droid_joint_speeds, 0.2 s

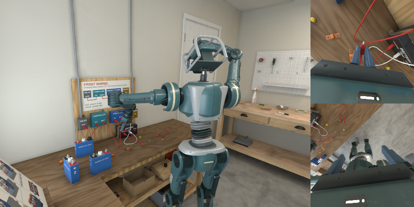R joints 159 21 -114 80 -30 108 -126, 337 -103 638, 0 0 -100, 0 -100 0, 110. L joints 40 89 -63 116 57 -73 102, 355 484 152, 14 32 -94, 91 -41 -1, 13. Torso joints 492. Base. Camera -898 559 654, 94 -26 -22, -26 -97 3

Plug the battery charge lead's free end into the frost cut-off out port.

[0.00, 0.01, 0.00, 0.02, 0.00, -0.01, 0.01, 0.00, 0.81, -0.41, -0.34, -0.45, 0.15, -0.10, -1.06, 1.00, 0.005, 0.000, 0.000, 0.00]
